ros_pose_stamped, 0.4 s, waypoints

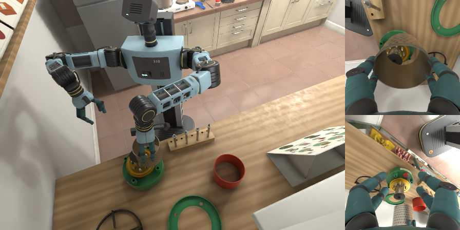R 436 -210 1024, 10 21 -97, -91 42 0, 61, tips 18 -38 131, 19 39 131, -19 38 131, -19 -38 131. L 566 74 1023, 5 -15 -99, 93 37 0, 102, tips 19 59 131, 19 -59 132, -19 -59 132, -19 59 132. Base. Camera 886 290 1650, -60 -17 -78, -16 98 -9
right_pose: {position: {x: 0.4358, y: -0.2099, z: 1.0243}, orientation: {x: -0.536, y: 0.836, z: 0.062, w: 0.099}}
right_gripper: {position: 0.0608}
right_thumb: {thumb_x: 0.0183, thumb_y: -0.0385, thumb_z: 0.1307}
right_index: {index_x: 0.0186, index_y: 0.0385, index_z: 0.1310}
right_middle: {middle_x: -0.0186, middle_y: 0.0380, middle_z: 0.1311}
right_ring: {ring_x: -0.0186, ring_y: -0.0381, ring_z: 0.1309}
left_pose: {position: {x: 0.5657, y: 0.0738, z: 1.0233}, orientation: {x: 0.560, y: 0.825, z: -0.045, w: 0.063}}
left_gripper: {position: 0.1017}
left_thumb: {thumb_x: 0.0187, thumb_y: 0.0588, thumb_z: 0.1312}
left_index: {index_x: 0.0186, index_y: -0.0591, index_z: 0.1318}
left_middle: {middle_x: -0.0186, middle_y: -0.0593, middle_z: 0.1320}
left_ring: {ring_x: -0.0186, ring_y: 0.0592, ring_z: 0.1317}
base: {forward: 0.0000, left: 0.0000, turn_left: 0.000}

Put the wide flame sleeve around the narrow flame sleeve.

right_pose: {position: {x: 0.4357, y: -0.2100, z: 1.0243}, orientation: {x: -0.536, y: 0.836, z: 0.063, w: 0.099}}
right_gripper: {position: 0.0611}
right_thumb: {thumb_x: 0.0188, thumb_y: -0.0385, thumb_z: 0.1308}
right_index: {index_x: 0.0186, index_y: 0.0384, index_z: 0.1309}
right_middle: {middle_x: -0.0186, middle_y: 0.0390, middle_z: 0.1311}
right_ring: {ring_x: -0.0186, ring_y: -0.0386, ring_z: 0.1308}
left_pose: {position: {x: 0.5567, y: 0.0062, z: 1.0151}, orientation: {x: 0.610, y: 0.788, z: -0.049, w: 0.062}}
left_gripper: {position: 0.0869}
left_thumb: {thumb_x: 0.0182, thumb_y: 0.0324, thumb_z: 0.1339}
left_index: {index_x: 0.0186, index_y: -0.0174, index_z: 0.1331}
left_middle: {middle_x: -0.0186, middle_y: -0.0184, middle_z: 0.1330}
left_ring: {ring_x: -0.0186, ring_y: 0.0184, ring_z: 0.1332}
base: {forward: 0.0000, left: -0.0001, turn_left: 0.000}
